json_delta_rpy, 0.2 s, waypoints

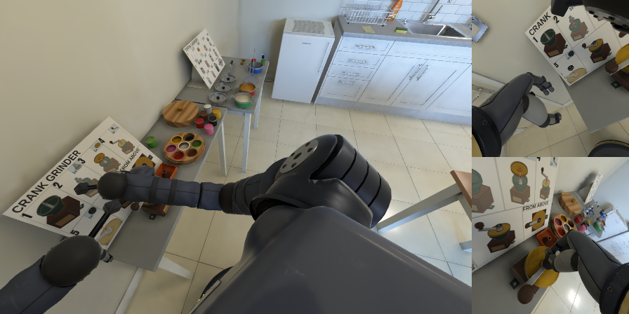R 561 -121 141, 1 0 -100, 71 -71 1, 0, tips 27 60 113, 17 54 123, 7 45 63, -10 43 56, -22 42 51. L 446 86 199, 0 1 -100, -92 -38 0, 50, tips 15 -14 124, 24 -79 125, 7 -79 125, -10 -40 66, -21 -39 60. Base. Camera 100 -61 730, 37 -50 -78, -80 -59 0

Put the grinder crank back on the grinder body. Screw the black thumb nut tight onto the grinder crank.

{"right": {"position": {"x": -7.3, "y": 2.5, "z": 4.2}, "rotation": {"roll": 0.1, "pitch": 0.3, "yaw": 0.3}, "thumb": {"thumb_x": -9.4, "thumb_y": -28.1, "thumb_z": 9.5}, "index": {"index_x": -0.5, "index_y": 6.4, "index_z": 0.5}, "middle": {"middle_x": 0.0, "middle_y": -0.5, "middle_z": 6.5}, "ring": {"ring_x": 0.0, "ring_y": -2.0, "ring_z": 3.5}, "little": {"little_x": 0.5, "little_y": -1.5, "little_z": 3.0}}, "left": {"position": {"x": -2.8, "y": 0.0, "z": 1.4}, "rotation": {"roll": 0.0, "pitch": -0.2, "yaw": 0.0}, "thumb": {"thumb_x": 0.1, "thumb_y": -0.1, "thumb_z": 0.0}, "index": {"index_x": 0.0, "index_y": -0.1, "index_z": 0.0}, "middle": {"middle_x": 0.0, "middle_y": -0.2, "middle_z": 0.0}, "ring": {"ring_x": -0.1, "ring_y": -0.2, "ring_z": -0.4}, "little": {"little_x": 0.2, "little_y": 0.1, "little_z": 0.0}}, "base": {"forward": -0.1, "left": 0.0, "turn_left": 0.0}}
